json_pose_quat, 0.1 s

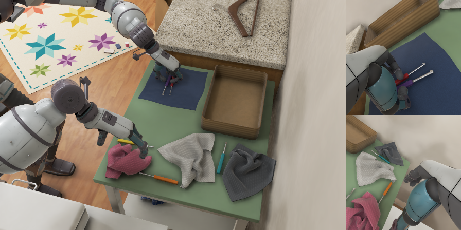R 699 -291 208, 0 0 -100, 100 0 0, 119, tips 21 -14 152, 30 130 154, 6 130 155. L 719 225 11, 0 0 -100, -100 -1 0, 9, tips 24 -37 133, 26 -78 135, 9 -55 81. Camera 1004 -855 1079, -16 63 -76, 97 23 -1
{"right": {"position": [0.699, -0.291, 0.208], "rotation": [0.000, 0.707, 0.707, 0.000], "gripper": 0.119, "thumb": [0.021, -0.014, 0.152], "index": [0.030, 0.130, 0.154], "middle": [0.006, 0.130, 0.155]}, "left": {"position": [0.719, 0.225, 0.011], "rotation": [0.002, 0.712, -0.702, 0.001], "gripper": 0.009, "thumb": [0.024, -0.037, 0.133], "index": [0.026, -0.078, 0.135], "middle": [0.009, -0.055, 0.081]}}

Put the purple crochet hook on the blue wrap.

{"left": {"rotation": [0.002, 0.712, -0.702, 0.000], "thumb": [0.024, -0.036, 0.133], "index": [0.026, -0.077, 0.136]}}
